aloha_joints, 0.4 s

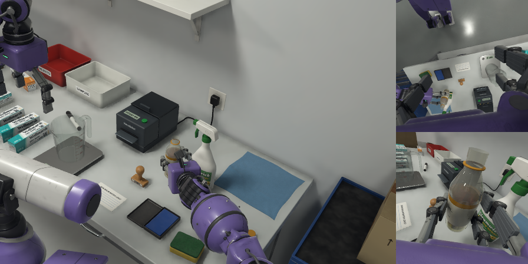R joints 98 71 -74 111 38 -14 -128, 692 19 179, 60 74 -31, 78 -63 0, 53. L joints 39 141 30 99 -30 110 -138, 344 228 476, 0 0 -100, 0 100 0, 128. Torso joints 421. Camera -159 -561 1071, 69 41 -60, 57 -81 11
[0.679, 2.465, 0.529, 1.735, -0.520, 1.918, -2.410, 1.00, 1.713, 1.247, -1.290, 1.941, 0.657, -0.250, -2.231, 0.41, 0.421]

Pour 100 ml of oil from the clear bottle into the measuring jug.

[0.682, 2.467, 0.530, 1.729, -0.519, 1.923, -2.410, 1.00, 1.733, 1.006, -1.199, 1.935, 0.510, -0.536, -2.198, 0.34, 0.419]
